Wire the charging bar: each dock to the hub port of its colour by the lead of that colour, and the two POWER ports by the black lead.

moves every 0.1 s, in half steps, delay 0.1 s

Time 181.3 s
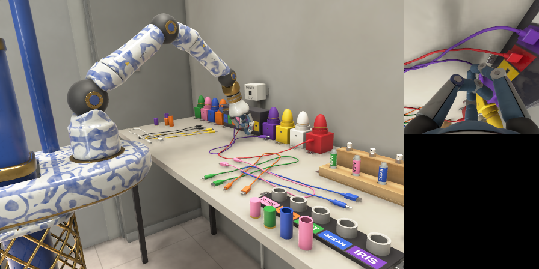C515 R541581551529595511589469533012t500528602i507503645m494503645e471476503

R506518500500514500500
R506524500500512500500
R504520500500508500500
R500514498
R500508500
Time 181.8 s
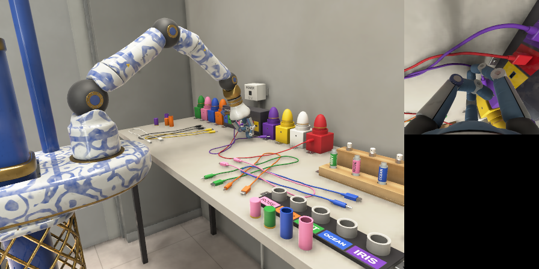C515 R543586551529595508592470525012t500528602i507503645m494503645e471480506

hold
hold
hold
hold
R496502492500498500500
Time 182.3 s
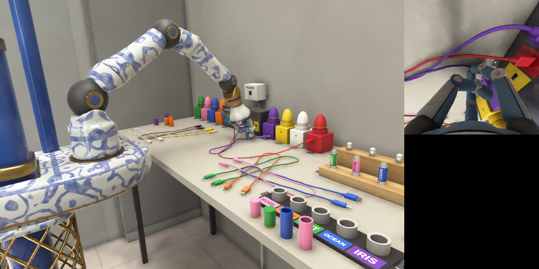C515 R543586551529595508592469525012t500528602i506503645m493503645e471480506

R493502484500496500500
R489502471500492500500
R488502463500490500500
R486502461498488500500
R486502459498486502500
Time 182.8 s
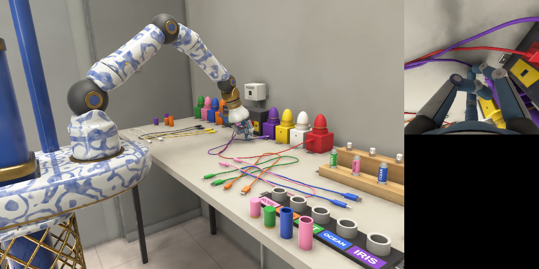C515 R540586545530595511589469532013t500528602i507505646m494503645e471475501

R486500461500486502500
R486502461500488502500
R487502469500490500500
R491502478
R495500486
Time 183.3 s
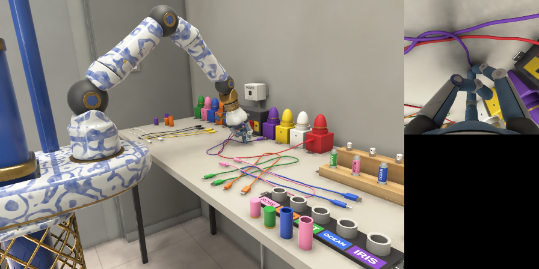C515 R537586537528595514586468540013t500528602i507506646m494503645e471470494

R498502494498498502500
hold
hold
hold
R502498500
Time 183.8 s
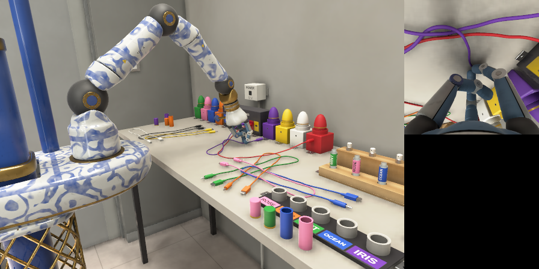C515 R537586536528595514586469542013t500528602i507505645m494503645e472470494

R512484505500502498500
R526468509502502496500
R547458520507500488500
R565460525509500482500
R553482521507502486500
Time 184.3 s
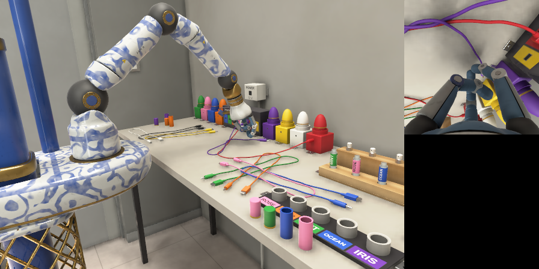C515 R544579539533593516584463540012t500528602i507504645m494502645e471469493

R531504512502502492500
R514508505502500496500
hold
hold
hold
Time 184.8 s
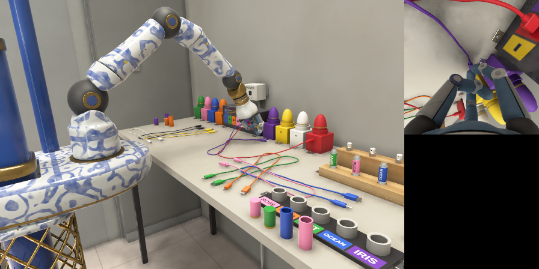C515 R550579541538591518582458538012t500528602i507504645m494502645e473472494

hold
R500500500i511507501m488508502
hold
hold
hold
hold
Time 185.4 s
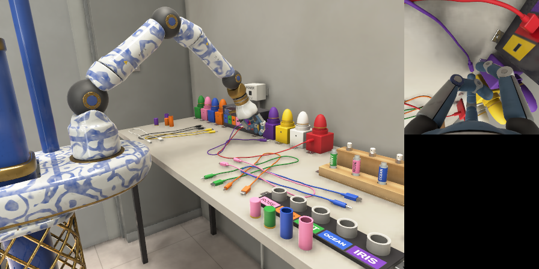C515 R550579541538591518582458538029t500528602i517510646m483509647e473472494

hold
hold
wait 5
R498496502500510500500
R498492504498524502500
R496492510498540504500
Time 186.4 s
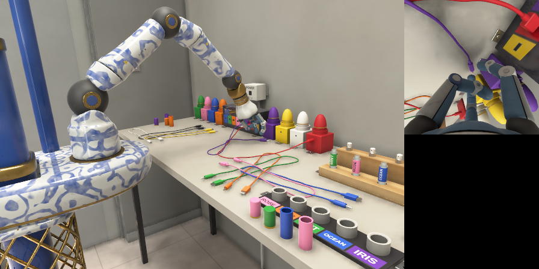C515 R550579541538591517583458536030t500528602i518511646m482510647e473472495

R498494510500552504500e475516553
R498494510500560504500e477524553
R500496508500562506500
R500498510500558506500
R500502508500554504500
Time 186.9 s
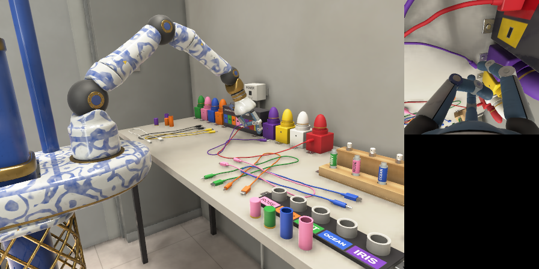C515 R549578543536593497592463490030t500528602i518511646m482510647e467479510

R500504506500540502500
R500506502500524502500
R502504500500512502500
hold
hold
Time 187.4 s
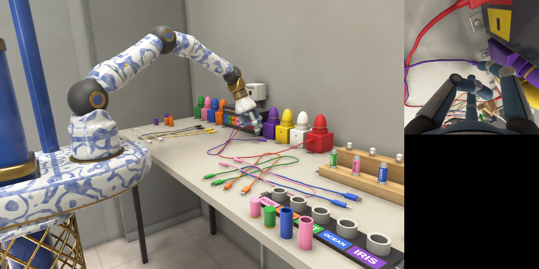C515 R550579544532594487587466465030t500528602i518511646m482510647e467484514

hold
Ri497498500m503499500
hold
hold
hold
hold
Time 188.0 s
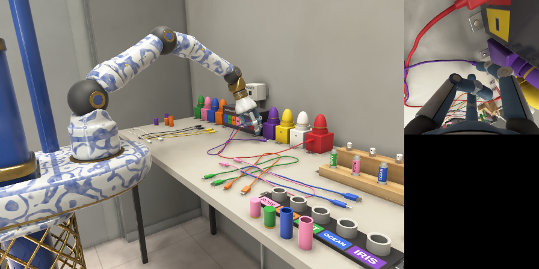C515 R549579544532594487587466466026t500528602i515509646m485509647e467484514

hold
hold
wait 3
R504516496
R508532492
R506534492500502500500
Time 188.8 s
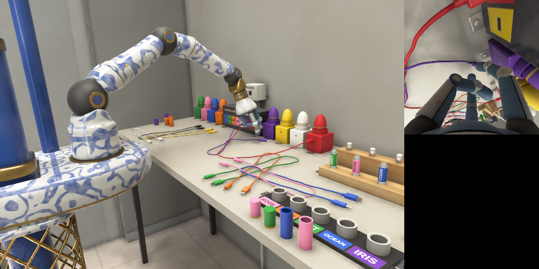C515 R550582543532594487587466466026t500528602i515509646m485509647e468486514

R502526496
R500518498
R500510500
R500504500
R500502500
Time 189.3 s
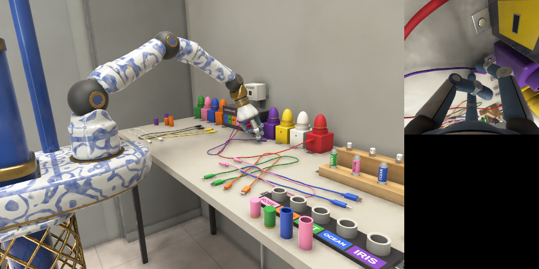C515 R551587542532594487587466465026t500528602i515509646m485509647e469489515

hold
Rm501499500
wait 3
R500498500m501499499
hold
hold
R500500500
Rm499501500
Ri494496500m506497500
Ri488493493m512493493
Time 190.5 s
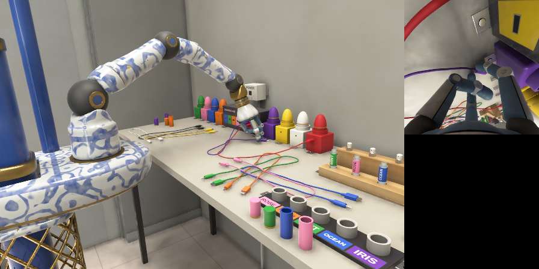C515 R551586542532594487587466465025t500528602i515509646m486508646e469488515

Ri488493493m512493493
Ri488493492m512493492
Ri488495492m512495492
Ri487496492m513497492
Ri488498493m513499493
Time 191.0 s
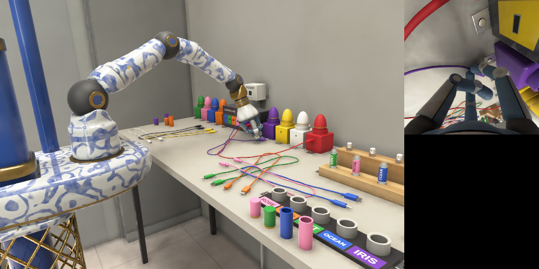C515 R551586542532594487587466465013t500528602i508501642m493500642e469488515

Rt500499497
hold
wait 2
R494496496t500501503
R486494489
R477494481
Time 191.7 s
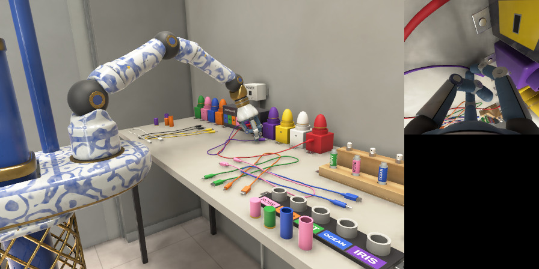C515 R550586542532594487587466465012t500527600i508501642m493500642e469488515

R471498475
R469500472
R471500475
R479500483
R485502487
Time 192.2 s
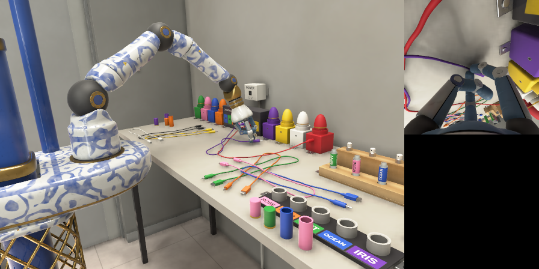C515 R543586536532594487587466465013t500528602i508501642m493500642e464479513

hold
hold
hold
hold
Ri512507500m488507500
Ri511506499m489506499
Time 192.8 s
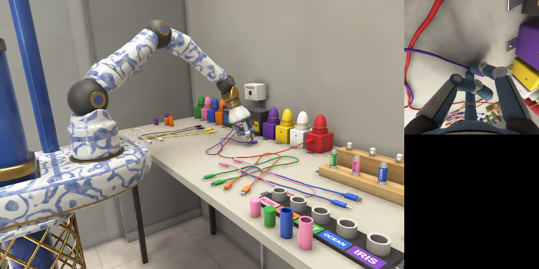C515 R541586535532594487587466465013t500528602i508501642m493500642e463479513

Ri511506498m489506498
Ri510506502m490507502
Ri504504505m496505505
Ri500503505m499503505
Rm502501504
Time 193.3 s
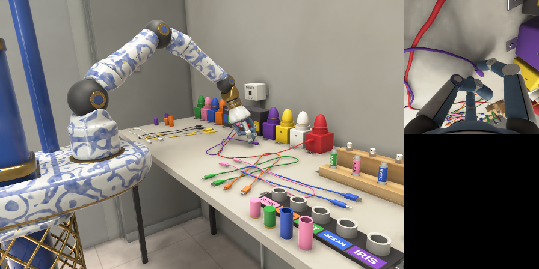C515 R541586535532594487587466465034t500528602i522510644m479510644e463479513

Ri497500502
Ri498500501m502500501
hold
hold
R504478498498500494500
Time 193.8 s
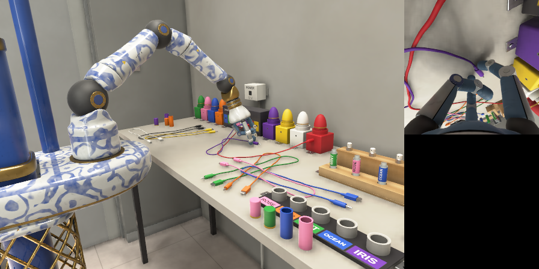C515 R541586535532594487587466465031t500528602i518511647m481510647e463479513

R508460496496500490500
R508462494496500490500
R512478495496500490500
R508490498
hold
